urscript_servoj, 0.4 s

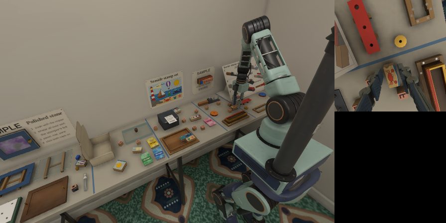R joints 14 46 -21 101 25 38 44, 468 -255 844, 0 0 -100, -100 6 0, 38. Torso joints 379. Base. Camera -219 574 1519, 76 -29 -58, -42 -90 -11
servoj([0.2520, 0.8035, -0.3660, 1.7565, 0.4375, 0.6584, 0.7625])
rq_move(185)
set_torso([0.379])
set_base([0.000, 0.000, 0.0000])

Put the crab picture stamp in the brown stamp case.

servoj([0.2540, 0.8093, -0.3627, 1.7564, 0.4403, 0.6528, 0.7601])
set_base([0.000, 0.000, -0.0001])
